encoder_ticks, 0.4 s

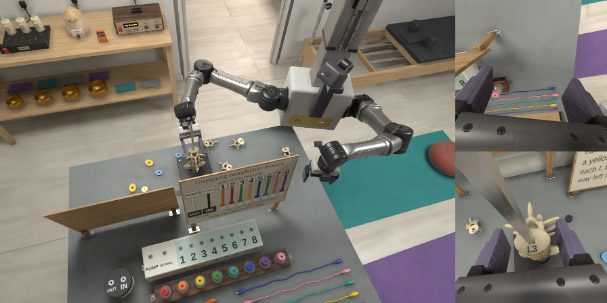R joints 84 114 -74 112 -57 45 -32, 374 -577 198, 80 30 -52, 35 -94 0, 63. L joints 119 4 -93 71 -62 98 -112, 515 -56 283, 0 0 -100, 0 100 0, 94. Torso joints 336. Base. Camera 1064 -427 1258, -55 0 -84, -7 100 5
3005,3348,1203,3319,1402,2562,1689,63,3400,2095,990,2856,1338,3167,776,94,336,0,0,2048

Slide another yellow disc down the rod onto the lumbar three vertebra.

3012,3377,1194,3263,1430,2584,1644,63,3400,2095,990,2855,1338,3167,776,94,336,0,0,2048
